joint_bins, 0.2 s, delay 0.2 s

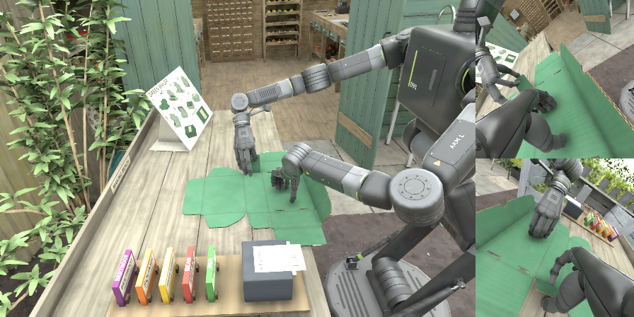R joints 69 10 -66 26 101 -79 -80, 567 -106 909, -14 0 -99, 1 100 0, 60, tips 15 6 124, 20 38 111, 4 123 122, -13 115 119, -28 95 107. L joints 52 31 -70 86 79 -55 -37, 453 50 877, 1 0 -100, -17 99 0, 59, tips 15 -14 124, 21 -89 125, 4 -89 125, -12 -88 122, -28 -89 109. Torso joints 393. Base. Camera 589 888 1519, 3 -86 -51, -100 0 -5

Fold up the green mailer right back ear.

128 128 128 128 128 128 128 89 129 139 128 128 128 128 128 128 128 128 128 128 128 128 128 128 128 128 128 128 128 128 172 128 128 128 128 128 128 128 128 128 128 128 128 128 128 128 128 128 128 128
